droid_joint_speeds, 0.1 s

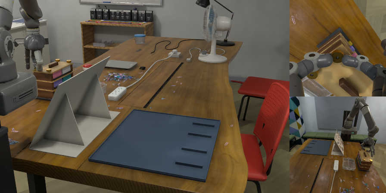R joints -17 35 8 100 -21 53 -33, 576 220 155, 0 0 -100, 68 74 0, 16, tips 0 -21 157, 30 94 176, 0 18 159, -30 95 176. Torso joints 751. Base. Camera -765 -788 609, 89 30 -35, 32 -95 0

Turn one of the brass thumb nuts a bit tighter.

[0.00, 0.00, 0.00, 0.00, 0.00, 0.00, 0.00, 0.99, 0.000, 0.000, 0.000, 0.000, 0.000, 0.000, 0.000, 0.000, 0.000, 0.000, 0.000, 0.000, 0.000, 0.000, 0.000, 0.00]
